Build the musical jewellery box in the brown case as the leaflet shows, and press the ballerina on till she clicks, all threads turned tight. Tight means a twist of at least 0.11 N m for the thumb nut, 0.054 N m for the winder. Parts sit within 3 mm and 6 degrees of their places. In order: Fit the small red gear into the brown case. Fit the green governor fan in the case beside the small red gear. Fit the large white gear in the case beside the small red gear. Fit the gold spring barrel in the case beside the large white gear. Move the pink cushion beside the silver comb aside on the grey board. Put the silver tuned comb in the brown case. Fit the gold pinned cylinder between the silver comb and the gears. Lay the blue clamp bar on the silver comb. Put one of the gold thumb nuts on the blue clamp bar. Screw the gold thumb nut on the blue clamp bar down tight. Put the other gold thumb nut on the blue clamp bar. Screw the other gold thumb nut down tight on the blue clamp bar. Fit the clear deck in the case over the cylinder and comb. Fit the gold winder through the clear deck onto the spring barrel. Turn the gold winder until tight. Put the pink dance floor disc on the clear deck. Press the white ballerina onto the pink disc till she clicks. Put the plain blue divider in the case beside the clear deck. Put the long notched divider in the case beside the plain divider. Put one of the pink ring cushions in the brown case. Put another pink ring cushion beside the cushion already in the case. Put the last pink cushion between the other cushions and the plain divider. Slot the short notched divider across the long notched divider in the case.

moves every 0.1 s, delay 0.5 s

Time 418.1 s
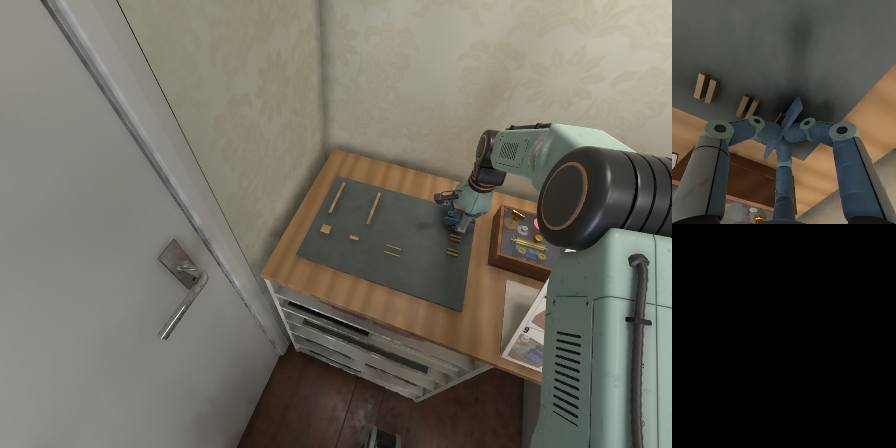C555 R585665369500600500536500593003t500488632i506505633m493505632e570556297

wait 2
R499495499
R499490499
R500484499i494495495
R500481500
R500484501
R500491500
R500495500
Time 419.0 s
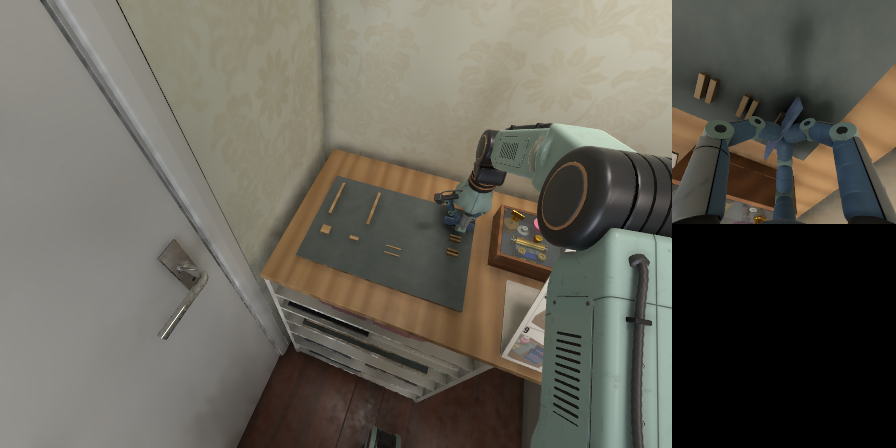C555 R585664369500600500536500593003t500489632i506505632m493505632e569555297

hold
hold
hold
R501493500
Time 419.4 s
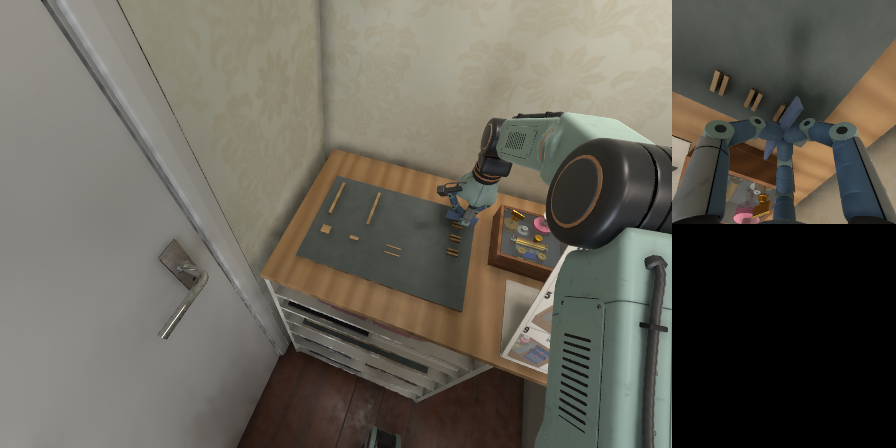C555 R585658369500600500536500593002t500489632i506505632m494505632e569552295

R501484500500499500500
R504470499500497500500
R509459497500495500500
R521453494500488500500
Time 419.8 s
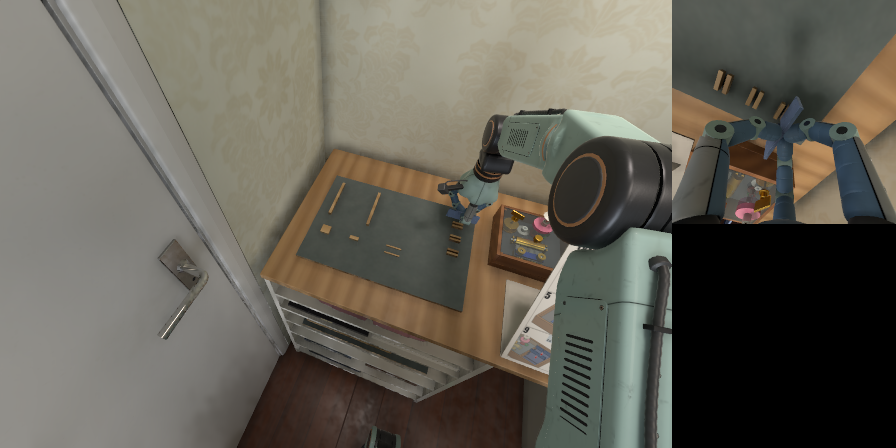C555 R585657369500600500536500593002t500489632i506505632m494505632e569551295

R534455490500479501500
R547468486500471501500
R556482484500466501500
R559493483500464501500
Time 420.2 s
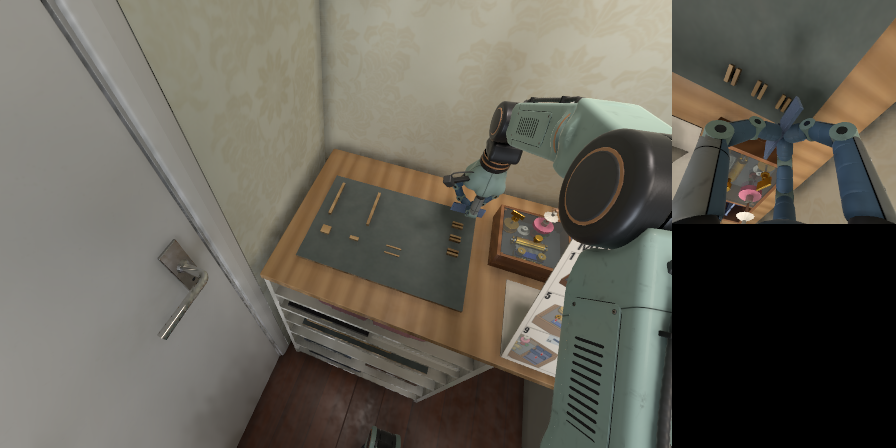C555 R586647369500600500533500594002t500489632i506505632m494505632e569548293

R560498483501462501500
R560500483501462501500
R560501483502462500500
R560505483502462500500
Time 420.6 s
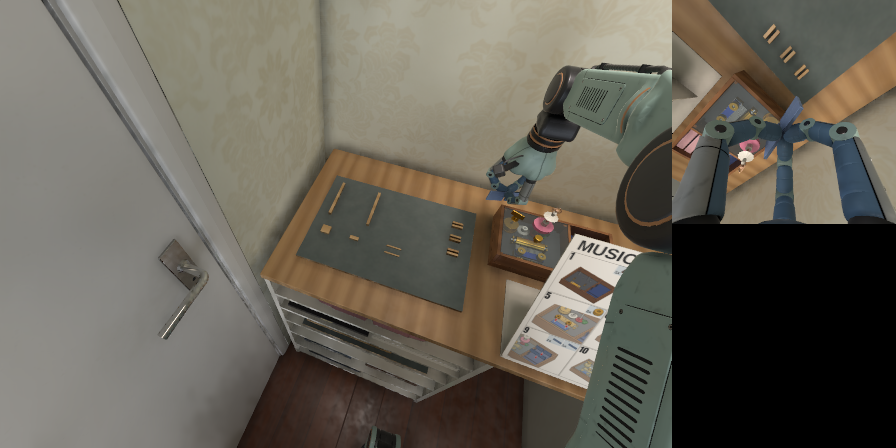C555 R603631364499600501499499600002t500489632i506505632m494505632e574540286

R558510483502464500500
R551522485502468500500
R540532489501474500500
R525536493501483499500
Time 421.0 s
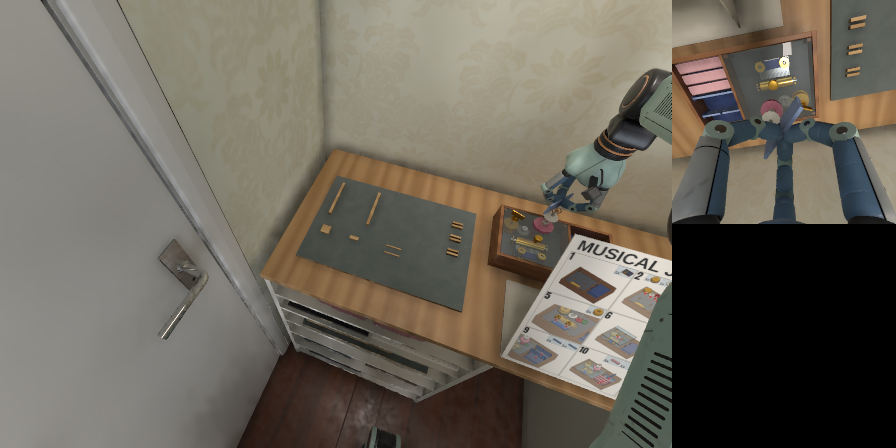C555 R629630356496600501446497584002t500489632i506505632m494505632e587543284

R513533497501492499500
R504524499
R501515500
R500507500
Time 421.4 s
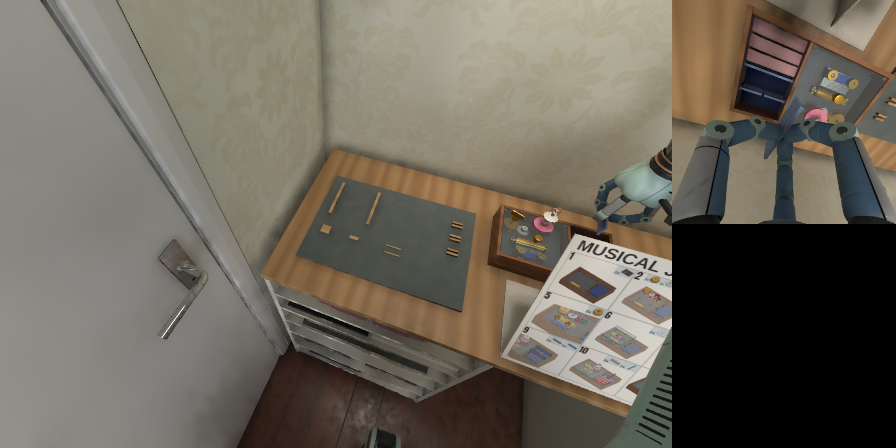C555 R652636349494600502412494547002t500489632i506505632m494505632e600554282

hold
hold
R500501500499500497500
R500503499497500493500
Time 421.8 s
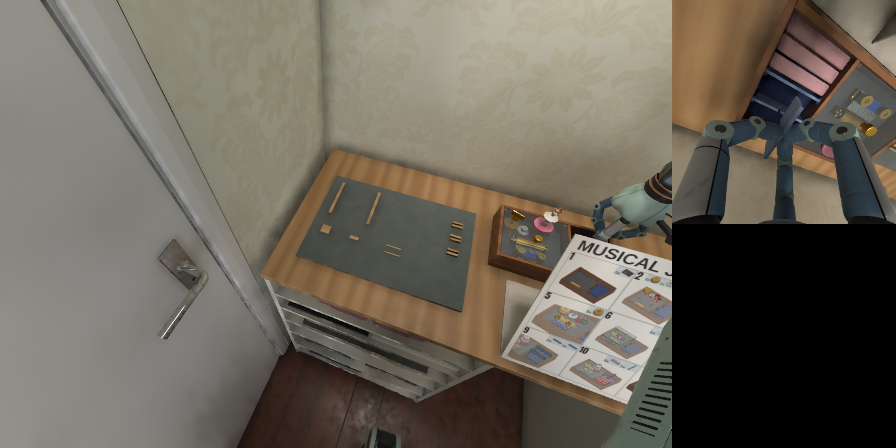C555 R657648348494600501407494537002t500489632i506505632m494505632e606563283

R499505499496500490500
R498506499495500488500
R499504500496500489500
R499503500497500493500
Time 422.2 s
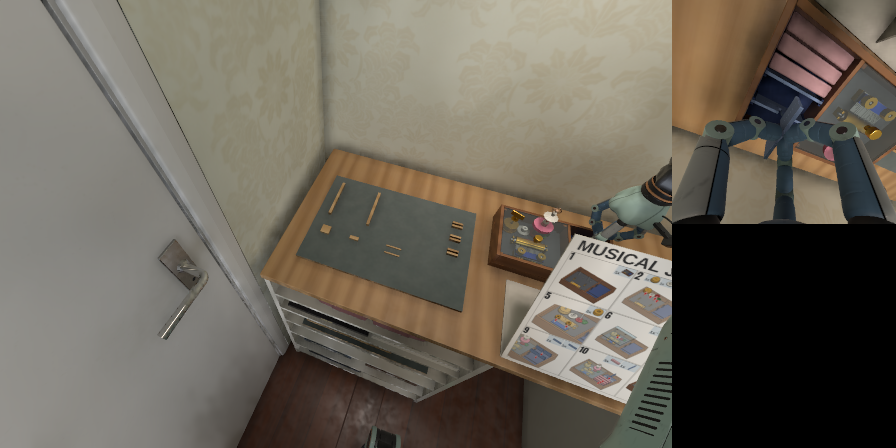C555 R657650348495600501407495537002t500489632i506505632m494505632e606564283

R500501500499500497500
hold
R500500500500500499500
hold
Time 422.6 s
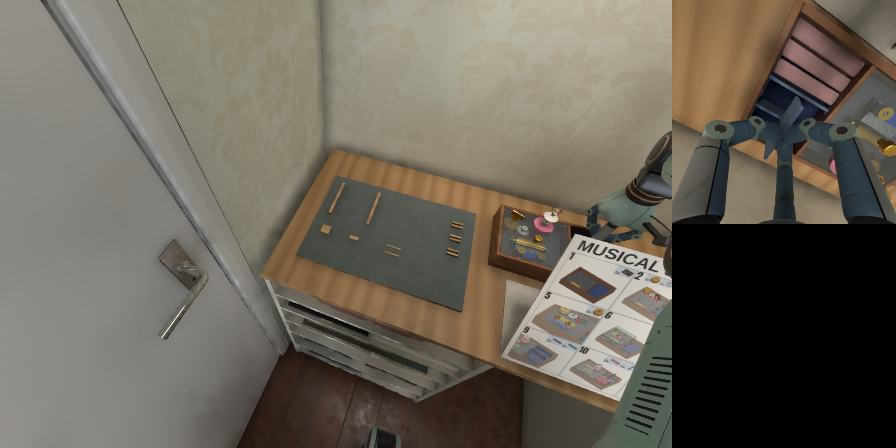C555 R657652347510599495408511537002t500489632i506505632m494505632e602561285

hold
R500503501501500500500
R500506501502500500500
R500507499
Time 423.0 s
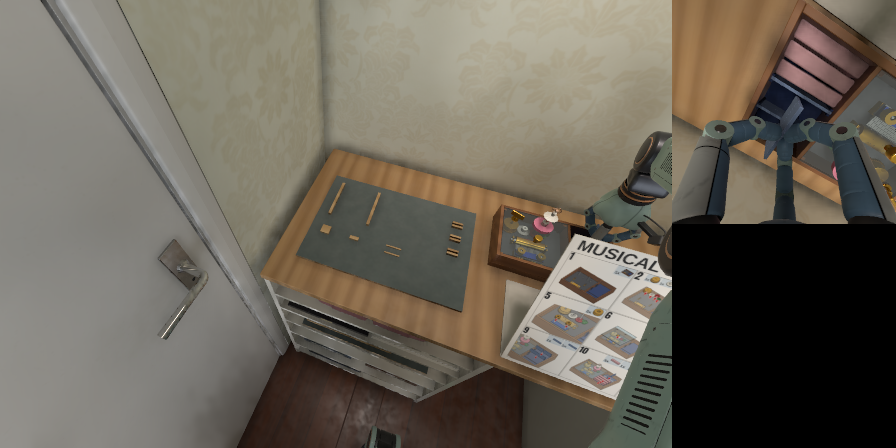C555 R657652347514599494408515537002t500489632i506505632m494505632e600560286

R500505499
R500503501
R501501503
R500501501
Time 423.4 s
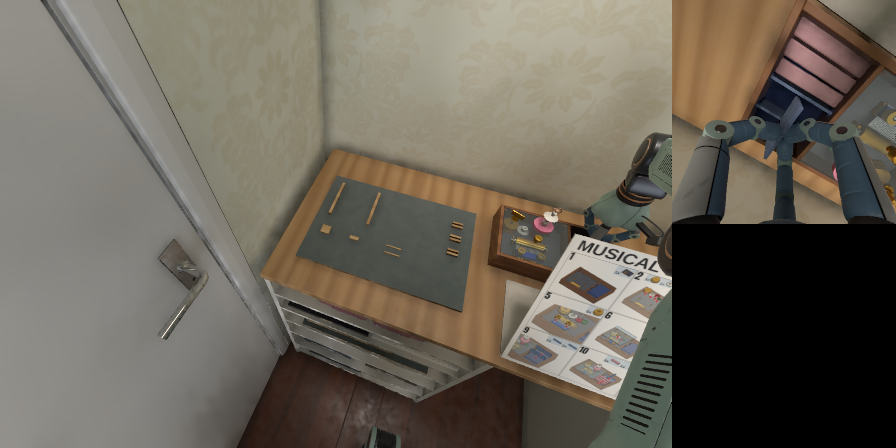C555 R657653347515599495408515537002t500489632i506505632m494505632e600559286

R499501498
R500500499
R501500502
R500501501
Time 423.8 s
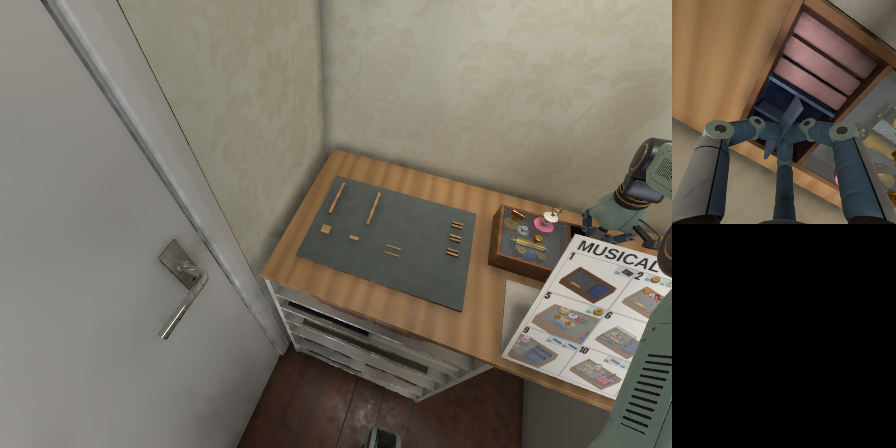C555 R657655347515599496408515537002t500489632i506505632m494505632e600560286

R499501498
R500501499
R501501502
R500501501
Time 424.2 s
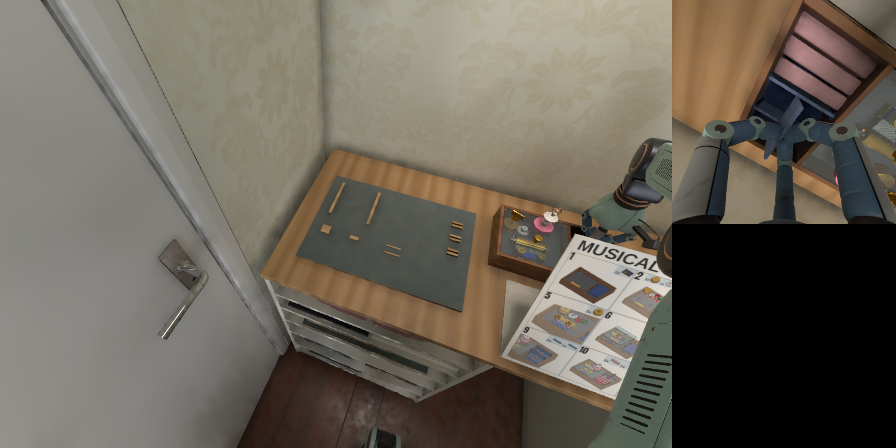C555 R657655347515599496408515537002t500489632i506505632m494505632e600560286

R499501497
R499501498
R500501501
R501501502
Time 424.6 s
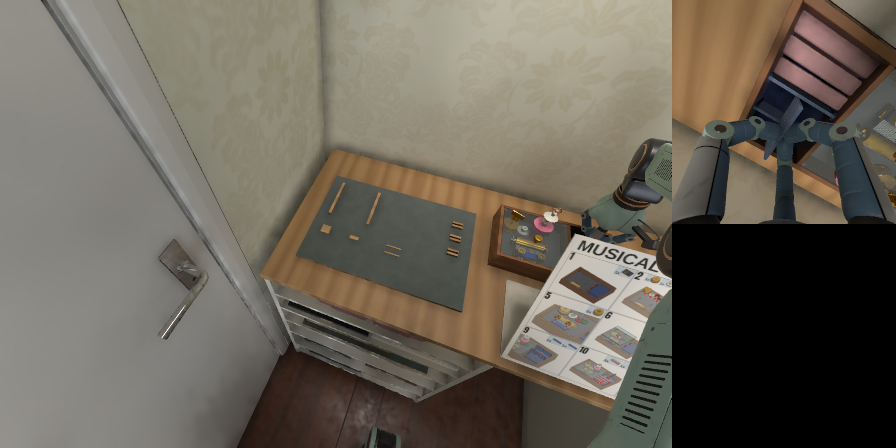C555 R658656348515599496408515537002t500489632i506505632m494505632e600561286

hold
hold
hold
R500502500
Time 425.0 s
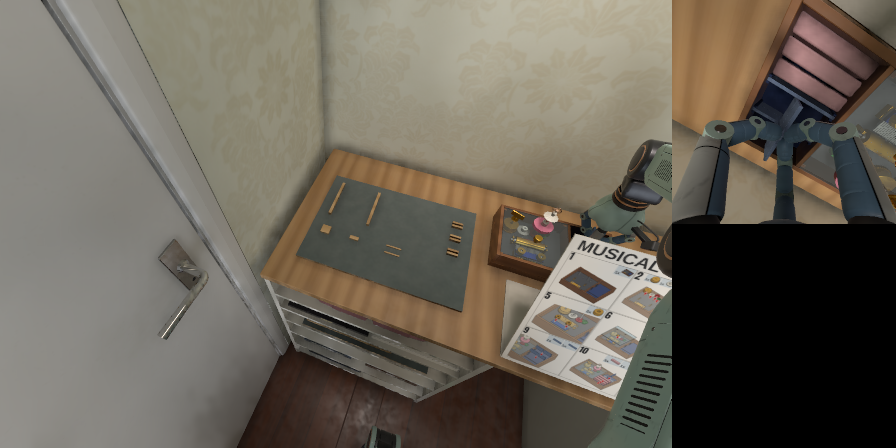C555 R657656347515599496408515537002t500489632i506505632m494505632e600560286

R500505500
R500506500
R500505500
R500504500
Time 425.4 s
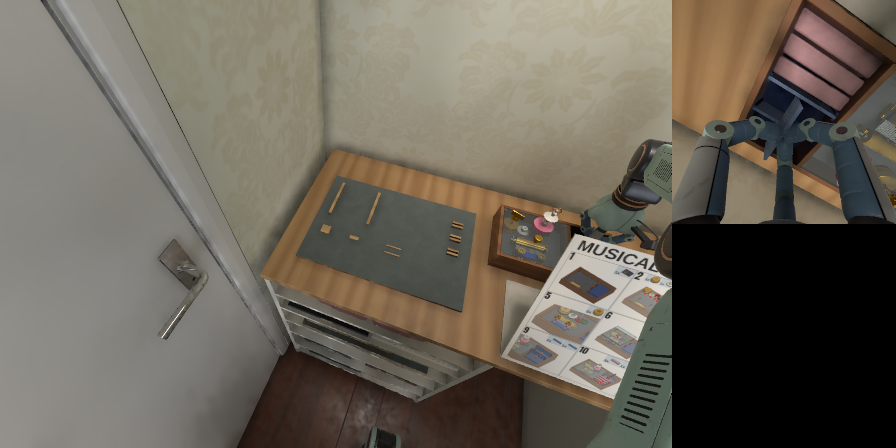C555 R657656348515599496408515537002t500489632i506505632m494505632e600561286

R499503501
R498501501
R497501501
R498501501500500501500
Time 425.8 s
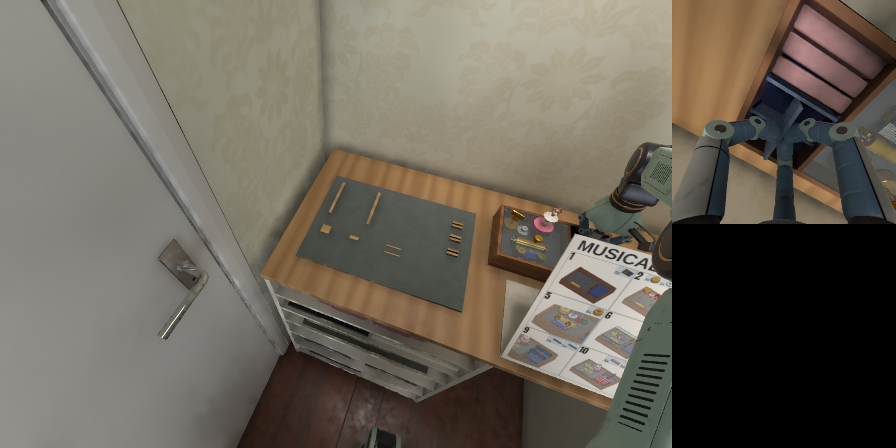C555 R657658347515599495408515537002t500489632i506505632m494505632e601562286

R498501501501500503500
R500501500503500507500m506496496
R501501499504500510500
R502501499505500512500
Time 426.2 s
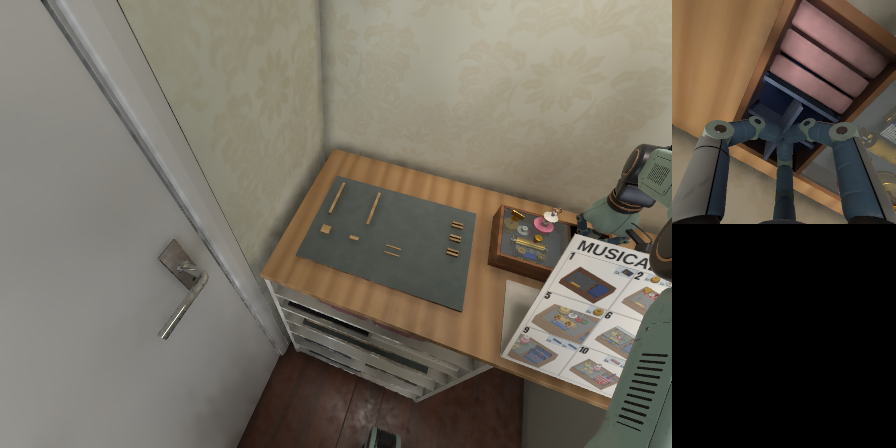C555 R657659348515599496408515537002t500489632i506505632m494505632e600562287

R502501499505500511500
R502500500503500507500
R501500500
hold
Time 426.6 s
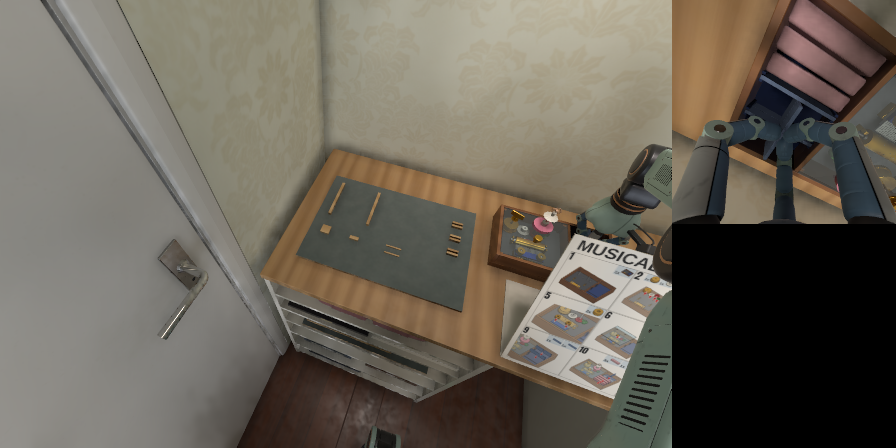C555 R656659348508600498408508537002t500488632i506504632m494504631e602563286

hold
Rt500504498i495497496m504497497
Rt500501499i498499499m502499499
Rt500499500i501500500m499501500
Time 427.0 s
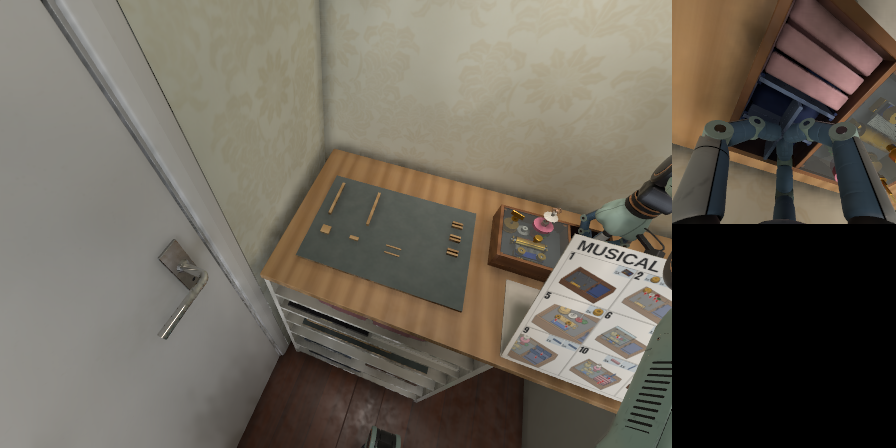C555 R657660348495600504407494537002t500488632i506504632m494504632e606567284

Rt500497500i503502500m497502500
Rt500495500i504502500m496502500
Rt500493500i508504500m493503500
Rt500496500
Rt500499500m495502501
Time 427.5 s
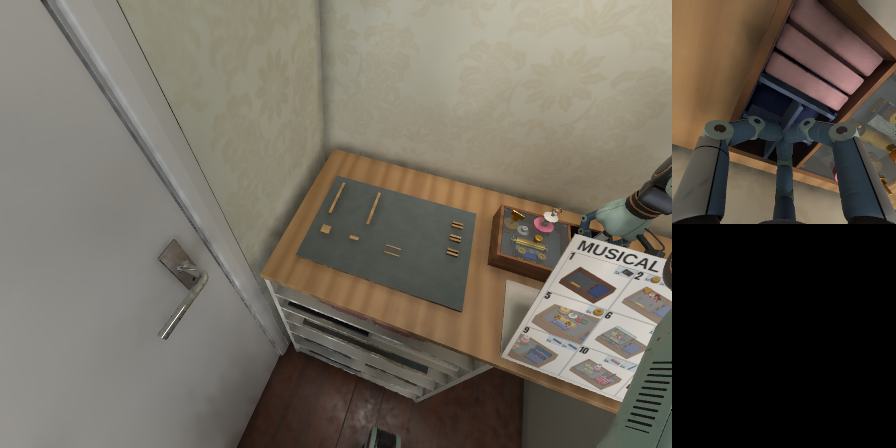C555 R657660348495600504407494537004t500487632i507505633m493505632e607567284

hold
hold
R500493500
R500486500i501500500m499501500
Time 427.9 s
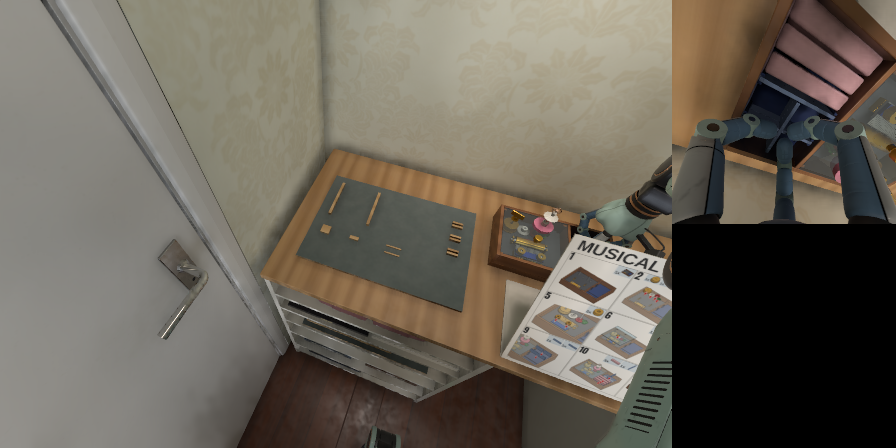C555 R657659348495600504407494537017t500481632i513508633m487508632e607567284

R500481499t500499500
R499479498t500496500i503502500m496502500
R499479498499500499500i503502500
R498482498t500495500i505503500m495503500
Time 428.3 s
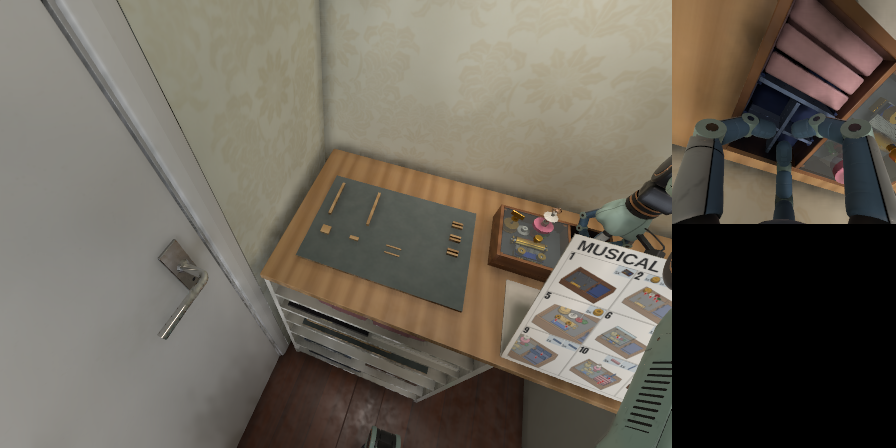C555 R657659348495600504407494537020t500482632i515509633m485509633e607567284

R498484498499500499500t500496500i504502500m496502500
R498484498t500496500i505502500m496502500
R498484498t500496500i504502500m496502500
R497485497499499499500t500496500i504502500m496502500
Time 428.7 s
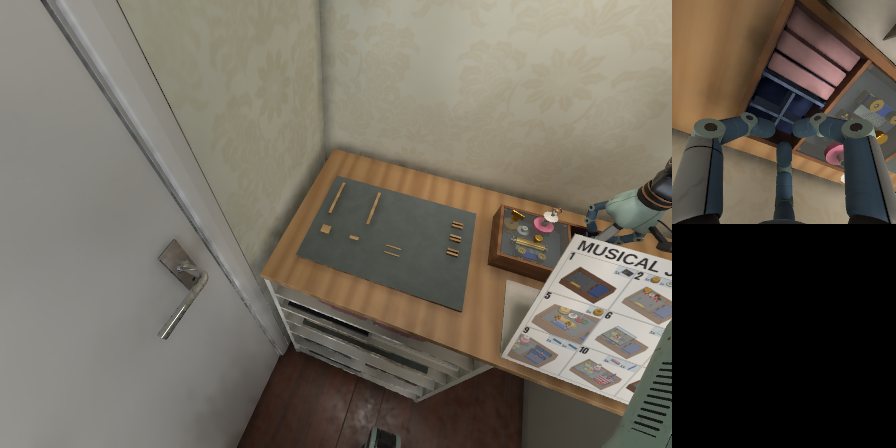C555 R657651347495600504407494537024t500480632i517510633m483510633e606562283

R497485497t500495500i505503500m495503500
R498485498499500499500t500496500
R498486498t500495502i505503503m495503503
R498487497499500499500t500496504i506504506m494503506
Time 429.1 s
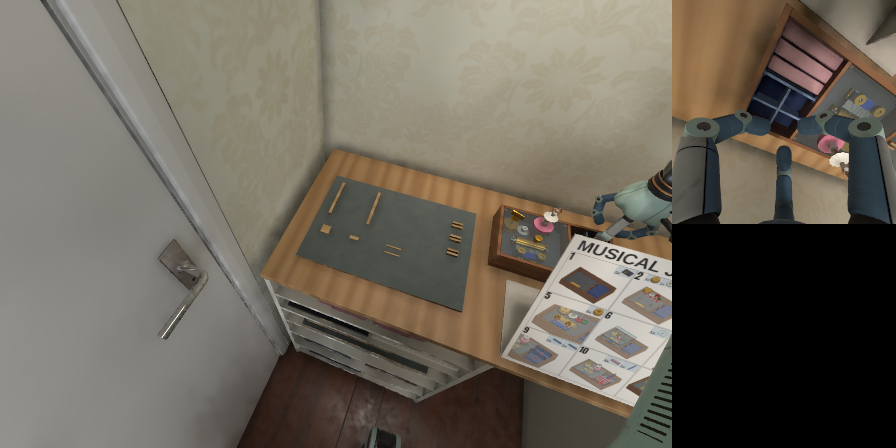C555 R656643347497600503407496538035t500475632i522512633m478512633e604558282

R498487497t500495506m495503506
R498487498499500499500i504503505m496503505
R498490498t500495505
R499493498t500496504i502501503m498501503
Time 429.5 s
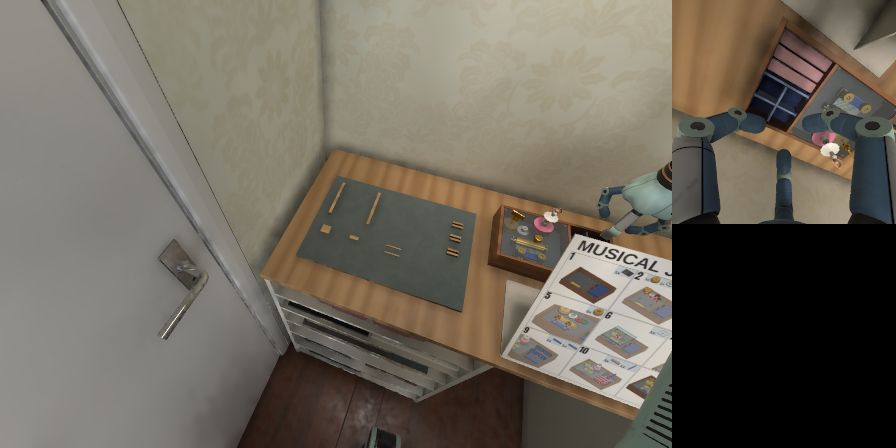C555 R655637345498600501407498537046t500469632i527515633m473515633e602553280

R500494499
R500496500
hold
hold
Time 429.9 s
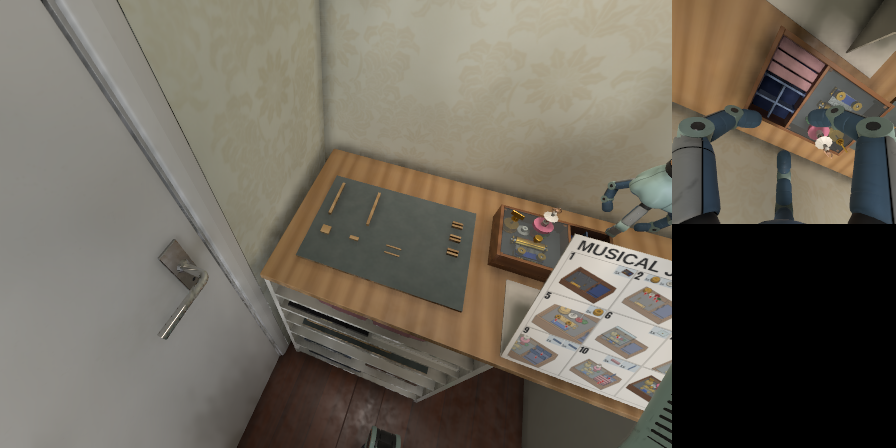C555 R654632344500600500407500537059t500464639i533519640m467519640e600549279

hold
hold
hold
hold
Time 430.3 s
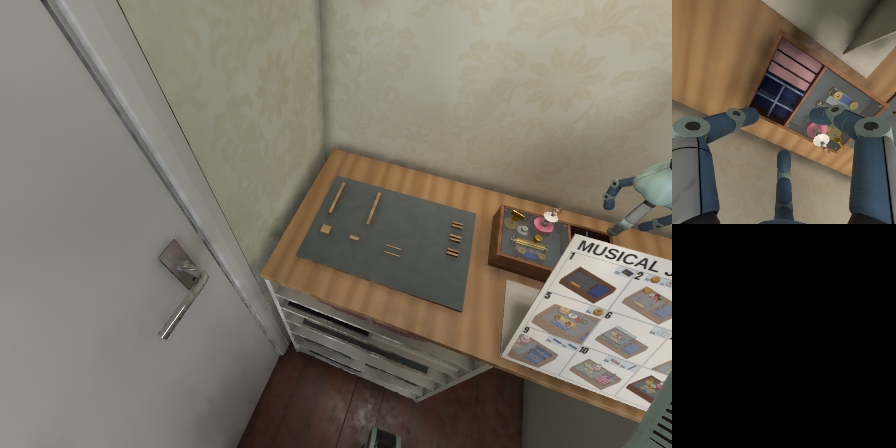C555 R654630344500600500407500537064t500460642i535520642m465520642e600548279

hold
hold
hold
hold
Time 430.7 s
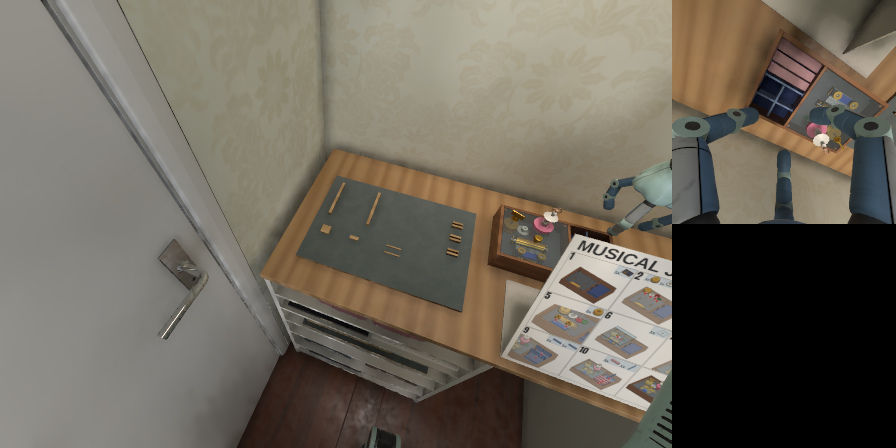C555 R654630344500600500407500537064t500460642i535520642m465520642e600548279

hold
hold
hold
hold
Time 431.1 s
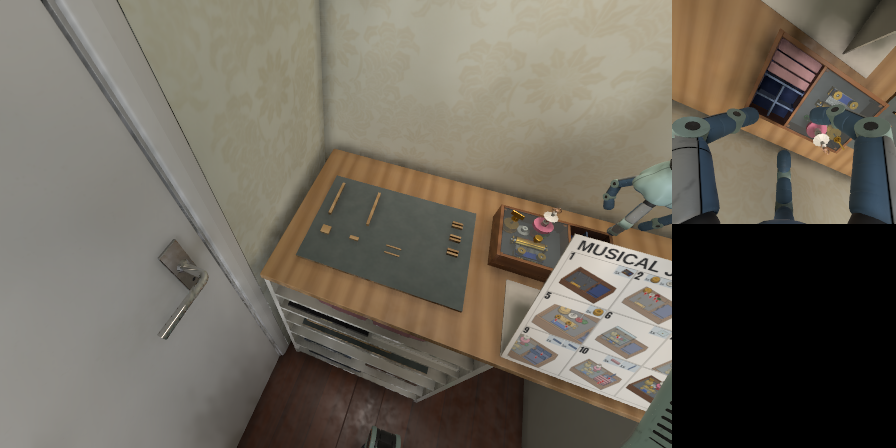C555 R654630344500600500407500537064t500460642i535520642m465520642e600548279

done
